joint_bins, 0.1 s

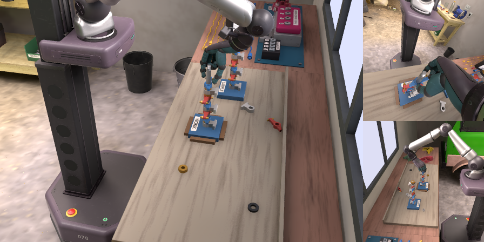R joints 30 54 30 71 -15 100 -136, 483 -115 227, -18 -23 -96, -79 61 0, 21, tips 15 22 124, 15 72 126, 7 43 73, -10 41 64, -22 40 58. Torso joints 705. Base. Camera 662 -1207 864, -19 78 -59, 97 24 0

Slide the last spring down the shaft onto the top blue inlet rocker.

128 125 129 130 138 126 140 55 128 128 128 128 128 128 128 128 128 128 128 129 128 128 129 128 128 128 128
